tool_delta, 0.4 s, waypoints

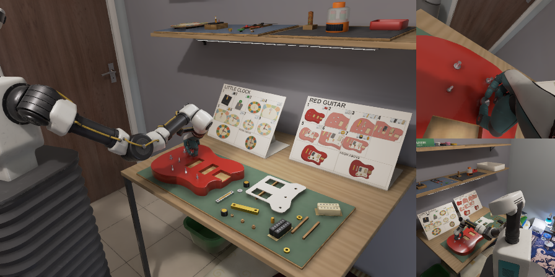R -127 670 1306, 0 100 -1, -54 1 84, 6, tips 18 31 107, 18 61 108, 7 44 66, -10 40 59, -21 40 53. Base. Camera 1504, -3 41 91, 100 8 0

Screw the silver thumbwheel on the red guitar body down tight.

R500499501500500567494t500511495i502489494m500501497r499502497l500501499 B500500500
